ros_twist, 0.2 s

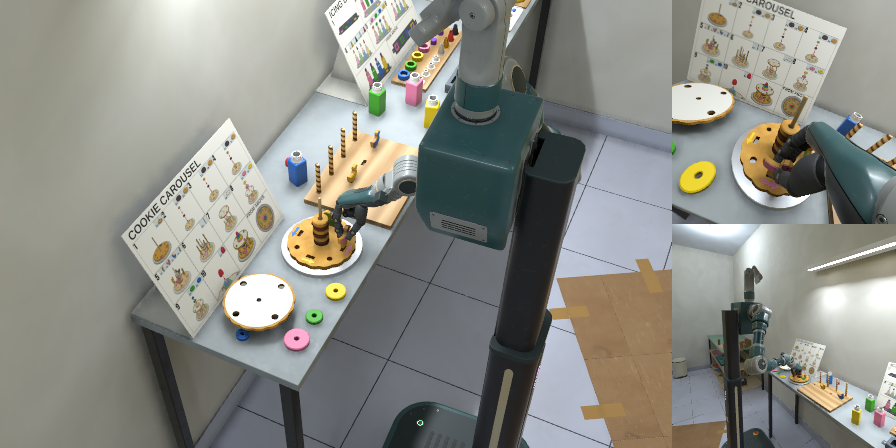R 359 -155 72, 11 33 -94, 99 -9 9, 3, tips 15 36 124, 23 55 125, 6 53 126, -10 43 56, -22 42 51. Base. Camera -202 1114 1530, 29 -63 -72, -92 -40 -2

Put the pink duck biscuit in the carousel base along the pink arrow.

twist: {linear: {x: 0.012, y: -0.005, z: -0.012}, angular: {x: -0.15, y: -0.05, z: 0.12}}
gripper: {position: 0.000}
thumb: {thumb_x: 0.000, thumb_y: 0.000, thumb_z: 0.000}
index: {index_x: 0.000, index_y: 0.000, index_z: 0.000}
middle: {middle_x: 0.000, middle_y: 0.000, middle_z: 0.000}
ring: {ring_x: 0.000, ring_y: 0.000, ring_z: 0.000}
little: {little_x: 0.000, little_y: 0.000, little_z: 0.000}
cmd_vel: {linear: {x: 0.000, y: 0.000}, angular: {z: 0.00}}
